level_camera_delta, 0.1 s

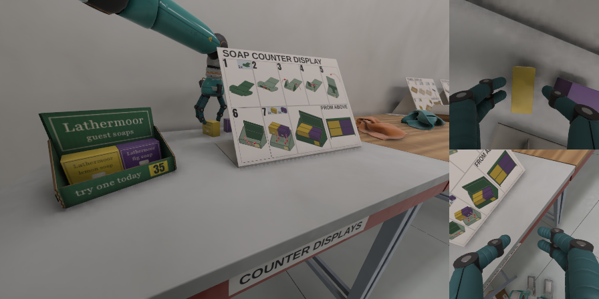R 323 25 151, 1 77 64, 85 33 -40, 42, tips 0 -30 146, 12 29 147, -12 29 147. L -54 93 593, -12 98 15, 78 0 63, 55, tips 0 37 145, 12 -36 146, -12 -36 146. Base. Head 32 21. Camera 157, 0 35 94, 100 0 0

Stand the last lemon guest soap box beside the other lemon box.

R500500500500500500501t500500500i500500500m500500500 L500510500500500500501t500500500i500500500m500500500 B500500500
